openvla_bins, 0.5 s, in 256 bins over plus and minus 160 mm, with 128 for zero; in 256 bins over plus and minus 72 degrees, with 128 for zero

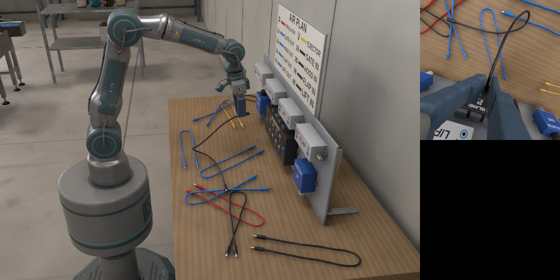R 118 -99 1467, 16 86 48, -15 -46 88, 9. Base. Camera 1663, -1 -87 -50

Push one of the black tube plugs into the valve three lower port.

168 197 178 127 128 133 16 128 128 128
